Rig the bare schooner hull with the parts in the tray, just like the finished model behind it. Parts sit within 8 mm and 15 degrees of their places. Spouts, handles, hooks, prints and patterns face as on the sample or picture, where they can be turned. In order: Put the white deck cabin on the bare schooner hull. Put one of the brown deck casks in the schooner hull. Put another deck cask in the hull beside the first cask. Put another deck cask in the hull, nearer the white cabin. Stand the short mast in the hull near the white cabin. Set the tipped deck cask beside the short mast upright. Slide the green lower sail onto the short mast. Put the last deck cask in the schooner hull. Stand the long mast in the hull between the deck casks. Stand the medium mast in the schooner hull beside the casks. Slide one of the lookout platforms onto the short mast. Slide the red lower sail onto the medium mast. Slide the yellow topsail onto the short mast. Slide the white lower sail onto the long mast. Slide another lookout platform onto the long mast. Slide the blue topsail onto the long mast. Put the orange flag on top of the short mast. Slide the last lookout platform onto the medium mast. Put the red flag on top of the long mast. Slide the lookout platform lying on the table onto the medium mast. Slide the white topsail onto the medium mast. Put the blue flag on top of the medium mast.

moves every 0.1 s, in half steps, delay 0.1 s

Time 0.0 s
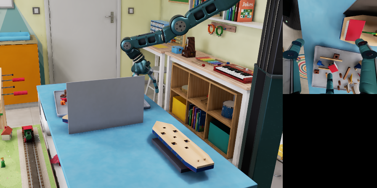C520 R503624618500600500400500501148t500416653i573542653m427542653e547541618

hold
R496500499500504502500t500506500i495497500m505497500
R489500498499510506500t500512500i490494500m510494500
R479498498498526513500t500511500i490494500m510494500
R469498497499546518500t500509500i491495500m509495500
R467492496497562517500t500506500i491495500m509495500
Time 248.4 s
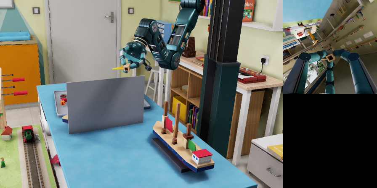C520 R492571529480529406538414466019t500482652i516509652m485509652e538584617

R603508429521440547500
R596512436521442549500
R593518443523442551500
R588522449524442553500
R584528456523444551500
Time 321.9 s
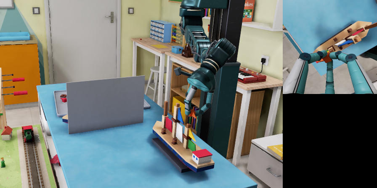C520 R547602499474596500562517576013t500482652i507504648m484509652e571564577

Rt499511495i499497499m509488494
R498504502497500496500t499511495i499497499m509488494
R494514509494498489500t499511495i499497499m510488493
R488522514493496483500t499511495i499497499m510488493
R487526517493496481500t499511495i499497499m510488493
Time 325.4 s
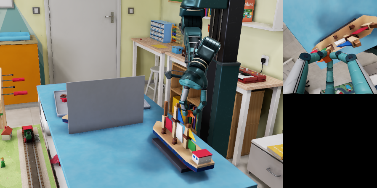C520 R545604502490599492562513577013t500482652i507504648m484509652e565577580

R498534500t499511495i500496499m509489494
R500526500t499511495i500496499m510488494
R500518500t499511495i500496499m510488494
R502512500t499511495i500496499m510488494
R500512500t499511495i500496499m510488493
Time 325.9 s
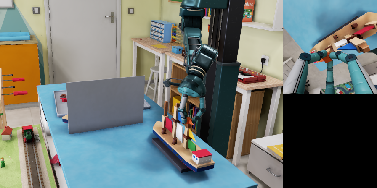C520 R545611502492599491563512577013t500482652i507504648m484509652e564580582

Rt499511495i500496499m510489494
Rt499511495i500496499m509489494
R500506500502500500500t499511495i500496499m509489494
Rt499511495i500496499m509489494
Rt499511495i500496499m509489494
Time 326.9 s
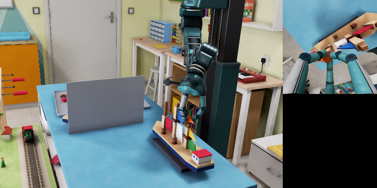C520 R545608502492599492563511577013t500482652i507504648m484509652e564579581

R500468502t499511495i500496499m510489494
Rt499511495i500496499m510489494
Rt499511495i500496499m510489494
Rt499511495i500495499m510488494
R500502500500500498500t499511495i500495499m510488494
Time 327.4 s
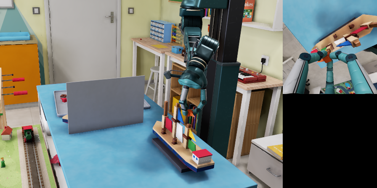C520 R545603502492599492563511577013t500482652i507504648m484509652e564576580

R500512498500500490500t499511495i500495499m510488494
R502526498501502482500t499511495i500495499m510488494
R502534498501502484500t499511495i500495499m510488494
R500534498500500490500t499511495i500495499m510488493
R502528500t499511495i500495499m510488493
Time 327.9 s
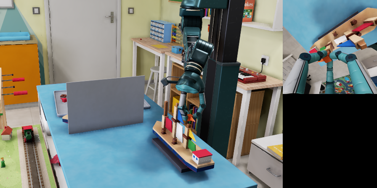C520 R546609501502600492564504577013t500482652i507504648m484509652e561577581

R500518502t499511495i500495499m510488493
R500512502500500500500t499511495i500495499m510489494
R500510500t499511495i500495499m510489494
R500508500t499511495i500495499m510489494
Rt499511495i500495499m510488494
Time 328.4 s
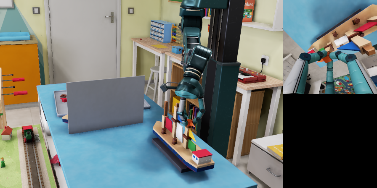C520 R546613501503600492564504577012t500482652i507504648m484509652e561578581

Rt499511495i500495498m510488493
Rt499511495i500495498m510488493
R500500500t499511495i500495499m510488493
R500506500t499511495i500495499m510489494
R500512500t499511495i500495499m509489494
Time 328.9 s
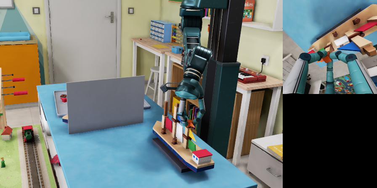C520 R546613501503600492564504577012t500482652i507504648m484509652e561579581

Rt499511495i500495499m510489494
R500504500t499511495i500495499m510489494
Rt499511495i500495499m510489494
Rt499511495i500495498m510488493
Rt499509496i500496499m509491495
Rt500503499i500499500m503496499
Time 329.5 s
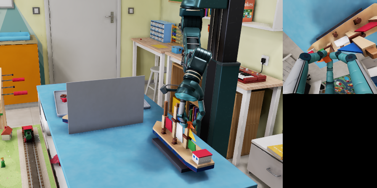C520 R546615501503600492564504577012t500482652i507504648m484509652e561579582

Rt500499500i501500500m499500500
Rt500499500i501501500
Rt500498499i502501500m499501499
Rt500498499i503502500m498501499
Rt500497500m498501500
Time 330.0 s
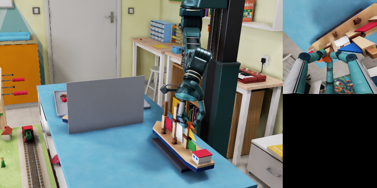C520 R546615501503600492564504577016t500480652i508505648m482510652e561579582

Rt500498500m498501500
Ri505503502m499500500
Ri507504503
R500496500i507504503
R500486500t500500501i505503503
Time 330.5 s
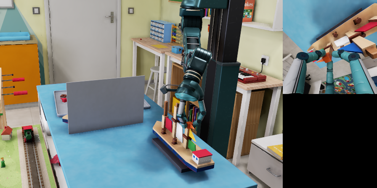C520 R546614501503600492564504577025t500478652i516509650m481511652e561579581

R498476502i504502502
R498462500
R500454500
R500464500
hold
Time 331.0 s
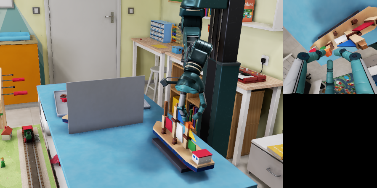C520 R546606501503600492564504577028t500478653i519511652m481511652e561575580

hold
R500500500
R500498500t500498500i502501500m498501501
R495482505t500492500i507504500m493504501
R484464513500502502500
R463450531499506504500m495503500
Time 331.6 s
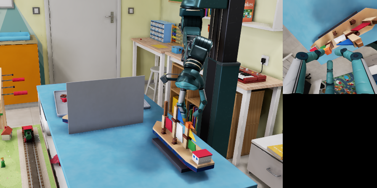C520 R545603502503600492564504577037t500473653i523513652m477513653e561575580

R444446549499510504500
R428450564499512506500
R419454569499514506500
R418464574499514506500
R418468574499514508500
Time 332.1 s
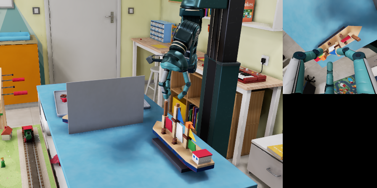C520 R527590518496599490572509569044t500470653i526515652m474515653e551579583

R418472576499514508500
R419474578499514508500
R419476578499512506500
R419478578501512506500
R417480578499514506500
